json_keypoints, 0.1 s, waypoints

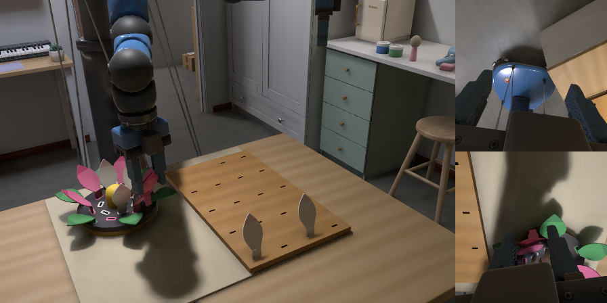R 249 -626 143, 3 0 -100, -63 -78 -2, 40. L 571 22 279, 0 0 -100, 0 -100 0, 94. Base. Camera 552 -1325 581, -18 87 -45, 98 19 -3
{"right": {"points": [246.4, -626.7, 262.7, 268.4, -602.9, 143.3, 230.5, -649.5, 142.2]}, "left": {"points": [571.2, 22.0, 399.4, 571.5, -34.9, 279.4, 571.5, 79.1, 279.5]}, "base": [0.0, 0.0, 0.000]}

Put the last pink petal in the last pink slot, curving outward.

{"right": {"points": [186.4, -662.9, 255.2, 211.1, -643.8, 135.8, 158.8, -667.7, 135.0]}, "left": {"points": [571.0, 22.0, 399.5, 571.3, -34.9, 279.4, 571.3, 79.1, 279.6]}, "base": [0.1, 0.1, 0.000]}
